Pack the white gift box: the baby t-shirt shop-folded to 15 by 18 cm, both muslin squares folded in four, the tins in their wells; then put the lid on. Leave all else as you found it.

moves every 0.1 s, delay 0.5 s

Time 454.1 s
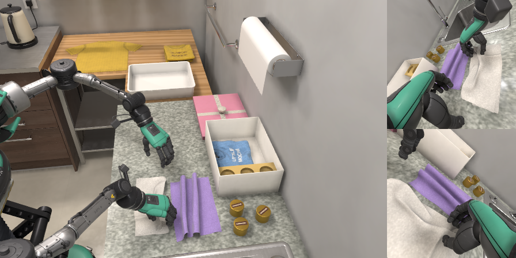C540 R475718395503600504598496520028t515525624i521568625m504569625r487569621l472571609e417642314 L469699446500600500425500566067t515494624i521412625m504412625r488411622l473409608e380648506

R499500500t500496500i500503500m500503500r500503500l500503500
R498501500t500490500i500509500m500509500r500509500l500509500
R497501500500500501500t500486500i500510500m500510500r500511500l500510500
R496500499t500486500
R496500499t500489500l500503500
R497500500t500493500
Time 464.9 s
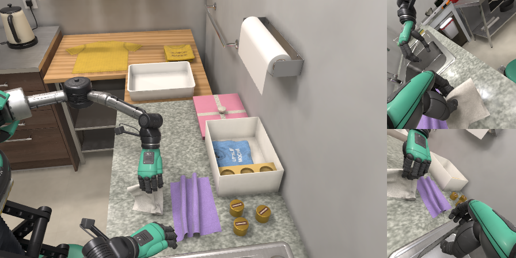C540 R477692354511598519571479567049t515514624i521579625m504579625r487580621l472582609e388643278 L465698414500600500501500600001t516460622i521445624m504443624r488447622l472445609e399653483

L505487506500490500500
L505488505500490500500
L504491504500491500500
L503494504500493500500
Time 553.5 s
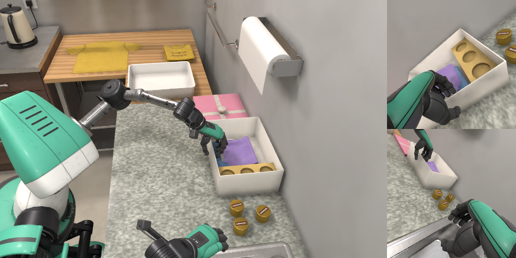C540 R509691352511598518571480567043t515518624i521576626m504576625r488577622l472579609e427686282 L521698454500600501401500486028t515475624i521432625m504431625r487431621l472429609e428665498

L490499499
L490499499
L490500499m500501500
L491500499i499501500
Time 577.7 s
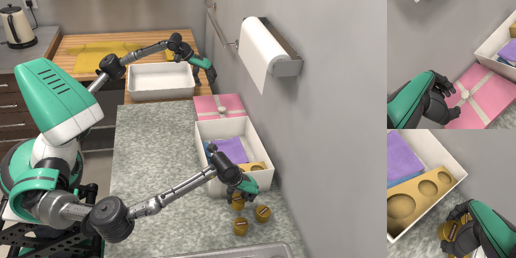C540 R540705406489599495592512538041t515515624i524569626m506573625r490542556l478541551e449677365 L515675539514599499401514508028t515475624i521432626m504431626r487431621l472429609e411668559

R489477517500486500500t501519497
R487485521500485500500
R486493523499486500500
R485497527500486500500
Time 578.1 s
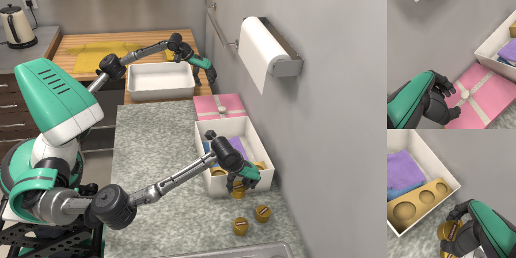C540 R539691407489599495588512546040t516516624i524569626m507573625r490543556l478542551e450672372 L515676539514599499401514508028t515475624i521432626m504431626r487431621l472429609e411668559

R484500530500486500500e501498503
R485503531500486500500e501499504
R486506528500487500500
R490514521500490500500
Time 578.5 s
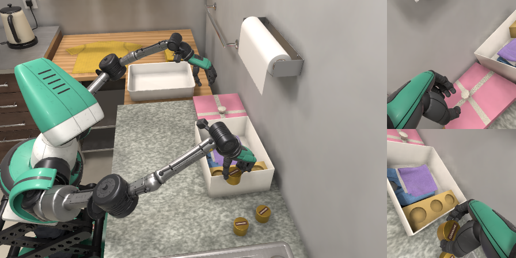C540 R534682414491599492576512563040t516516624i523569626m506572625r490543556l478542551e450668378 L515676539514599499401514508028t515475624i521432626m504431626r487431621l472429609e411668559

R494522512501494501500
R498524505501497501500
R499522500
R500516500
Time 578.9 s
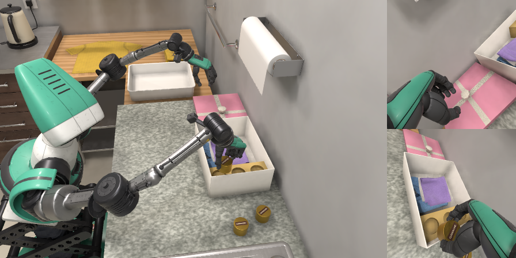C540 R528683427493599490561512578040t516516624i523569626m506572625r490543556l478542551e450668379 L515676539514599499401514508028t515475624i521432626m504431626r487431621l472429609e411669559

R500510499
R499504500
R499501500
hold
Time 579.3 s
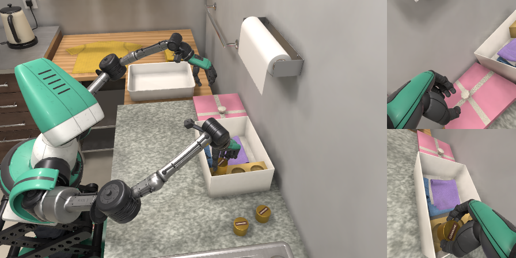C540 R526691432493599490555513583040t516516624i523569626m506572625r490543556l478542551e452672377 L515676539514599499401514508028t515475624i521432626m504431626r487431621l472429609e411669559

hold
R499500500500499500500
R499501500t500519496m501491497
R499502499500499499500
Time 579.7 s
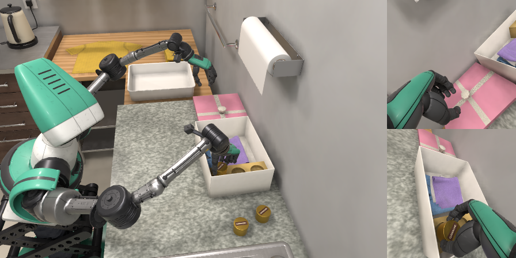C540 R526697432493599490555513583040t516516624i523569626m506572625r490543556l478542551e452675374 L515676539514599499401514508028t515475624i521432626m504431626r487431621l472429609e411669559

R499503499
R499503500
R499503501
R499503500
R499503500
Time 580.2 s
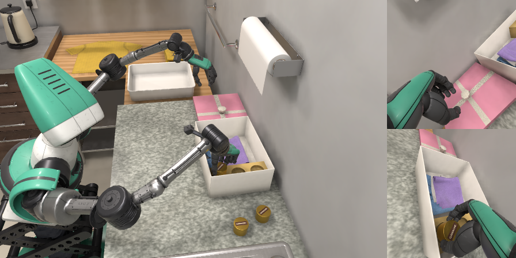C540 R525697432493599490554512583040t515516624i523569626m506572625r490543556l478542551e452675374 L515676539514599499401514508028t515475624i521432626m504431626r487431621l472429609e411669559

hold
hold
R500499500
hold
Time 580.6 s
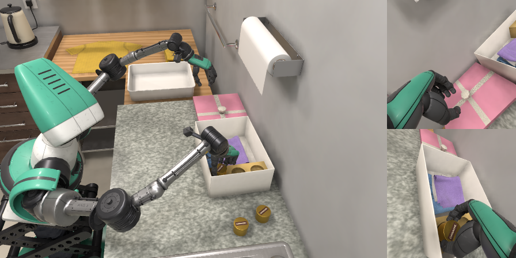C540 R525699432494599490554512584040t514515624i524569626m507572625r490543556l478542551e452676373 L515676539514599499401514508028t515475624i521432626m504431626r487431621l472429609e411669559

hold
R500500500
R500501500
Rt502519497
R499501500e499496499
Re499497499
hold
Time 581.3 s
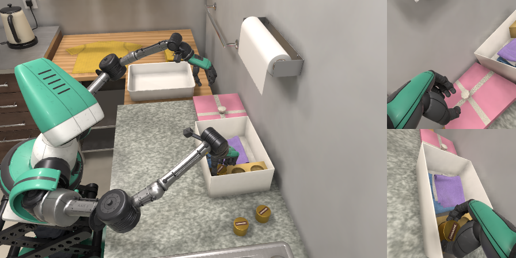C540 R525700432494599490554512584040t514515624i524569626m507572625r490543556l478542551e452677372 L515676539514599499401514508028t515475624i521432626m504431626r487431621l472429609e411669559

hold
hold
Rt502514498i499493498m499493498
Rt501505500i500498500m500498500
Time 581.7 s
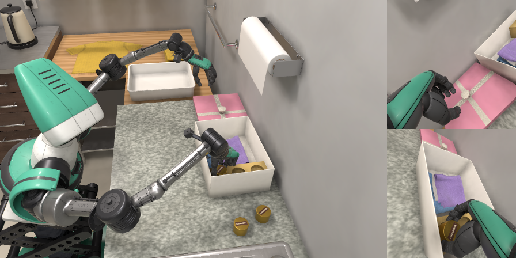C540 R525701432494599490554512584040t515515624i524569626m507572625r490543556l478542551e452676372 L515676539514599499401514508028t515475624i521432626m504431626r487431621l472429609e411668559

Rt500499500i500501500m500501500
Rt499499500i500501500
Rt499499500i500502500m500502500
Rt500498500i500502500m500502500
Rt500495500i500507500m500506500r500499501l500499501
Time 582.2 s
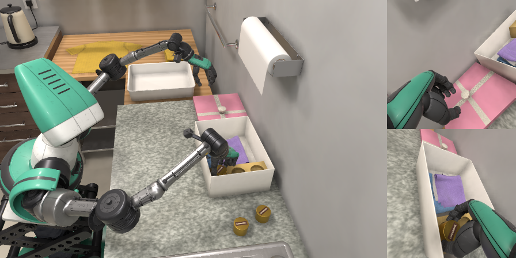C540 R525701432494599490554512584040t515515624i524569626m506572625r490543556l478542551e451676372 L515676539514599499401514508028t515475624i521432626m504431626r487431621l472429609e411669559

R500500500i500510500m500506500r500499502l501497503
Rt500499500r500498506l500499504
Rt500502500r500499504l501498504
Rt500503500r500497504l501499505
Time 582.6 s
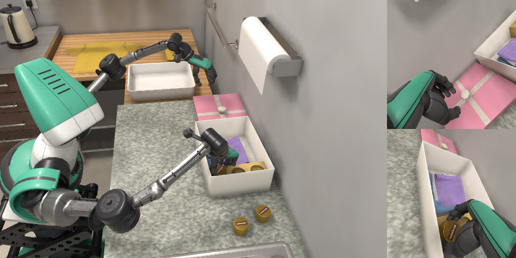C540 R525701432494599490554512584045t515513624i524571626m506574626r490543556l478542551e451676372 L515676539514599499401514508028t515475624i521432626m504431626r487431621l472429609e411669559

Rr500499505l500500503
Rl500501503
Rr500501503l500500502
hold
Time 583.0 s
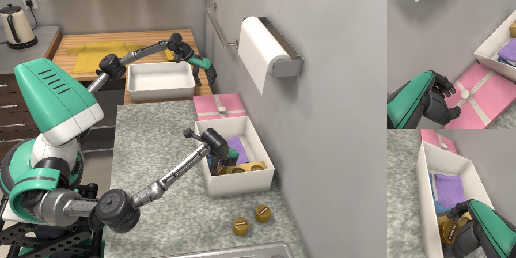C540 R525701432494599490554512584055t515509624i524579626m506580626r490542557l478540552e452676372 L515676539514599499401514508028t515475624i521432626m504431626r487431621l472429609e411669559

R500498500r500500501
R500493500
R500486500
R500481501
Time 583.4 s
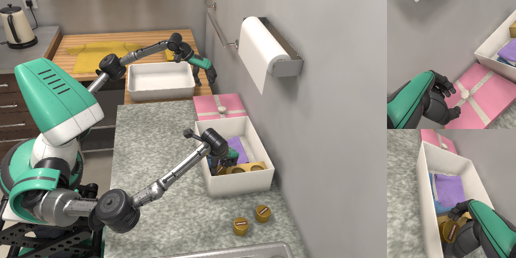C540 R525701432494599490554512584054t515512624i524582626m506581626r490539564l478539557e452676372 L515676539514599499401514508028t515475624i521432626m504431626r487431621l472429609e411669559

R500480501500499499500
R500482500500499498500
R500484500499500497500
R500490499
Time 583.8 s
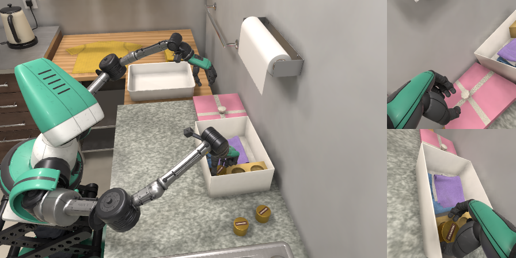C540 R526700432494599490554512584054t515512624i524582626m506581626r490540566l478539559e452676373 L515676539514599499401514508028t515475624i521432626m504431626r487431621l472429609e411669559

R500496499500500499500
hold
R500500500
Rt500498500i500502500m500503500
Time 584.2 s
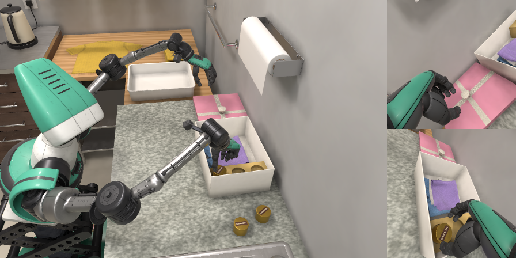C540 R526692432495599490553511584054t515512624i524582626m506581626r490540566l478539559e451673376 L515676539514599499401514508028t515475624i521432626m504431626r487431621l472429609e411668559

R500497496500500498500t500493500i500507500m500508500
R502494490499500496500m500507500
R504491483498500493500
R505490477498501490500e492497480
R507493471498501487500e489499472
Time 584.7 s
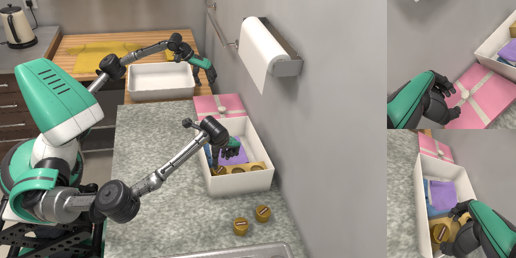C540 R526689432497599489553511584054t515512624i524582626m506581626r490540566l478539559e451672376 L515676539514599499401514508028t515475624i521432626m504431626r487431621l472429609e411669559

R508498467497501486500e487503469
R509503466496501486500
R510507466496501486500
R510508466496502487500
